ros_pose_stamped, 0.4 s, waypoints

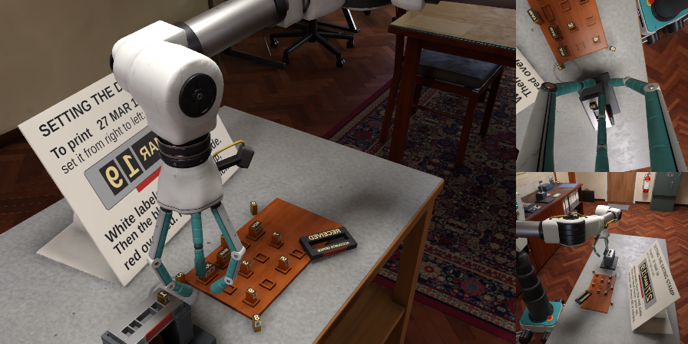R 503 118 116, -2 -2 -100, -54 84 -1, 29, tips 0 -21 200, 18 10 199, -18 10 199. Base. Camera 190 571 650, 37 -75 -55, -89 -45 0
pose: {position: {x: 0.5031, y: 0.1180, z: 0.1159}, orientation: {x: 0.281, y: -0.960, z: 0.009, w: 0.012}}
gripper: {position: 0.0285}
thumb: {thumb_x: 0.0000, thumb_y: -0.0208, thumb_z: 0.1996}
index: {index_x: 0.0180, index_y: 0.0100, index_z: 0.1994}
middle: {middle_x: -0.0178, middle_y: 0.0103, middle_z: 0.1993}
base: {forward: 0.0000, left: 0.0000, turn_left: 0.000}

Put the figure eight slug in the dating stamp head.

pose: {position: {x: 0.4491, y: 0.0703, z: 0.0608}, orientation: {x: 0.137, y: -0.990, z: -0.005, w: 0.006}}
gripper: {position: 0.0286}
thumb: {thumb_x: 0.0000, thumb_y: -0.0209, thumb_z: 0.1996}
index: {index_x: 0.0182, index_y: 0.0100, index_z: 0.1994}
middle: {middle_x: -0.0176, middle_y: 0.0108, middle_z: 0.1993}
base: {forward: 0.0000, left: 0.0001, turn_left: 0.000}
